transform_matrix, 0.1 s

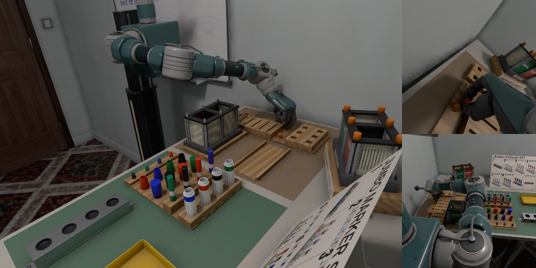R 621 152 23, 1 1 -100, 99 10 1, 10, tips 15 31 125, 24 55 126, 6 58 125, -10 40 66, -21 39 59. Base. Camera 1055 -723 490, -64 62 -46, 72 69 -8
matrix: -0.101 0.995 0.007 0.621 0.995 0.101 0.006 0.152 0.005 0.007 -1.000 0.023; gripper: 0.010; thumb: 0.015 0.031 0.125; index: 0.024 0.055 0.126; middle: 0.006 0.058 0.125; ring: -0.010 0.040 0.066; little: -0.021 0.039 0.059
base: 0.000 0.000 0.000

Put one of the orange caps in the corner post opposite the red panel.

matrix: -0.101 0.995 0.007 0.621 0.995 0.101 0.006 0.152 0.005 0.007 -1.000 0.027; gripper: 0.000; thumb: 0.016 0.038 0.123; index: 0.023 0.055 0.125; middle: 0.006 0.053 0.124; ring: -0.010 0.040 0.063; little: -0.021 0.039 0.057
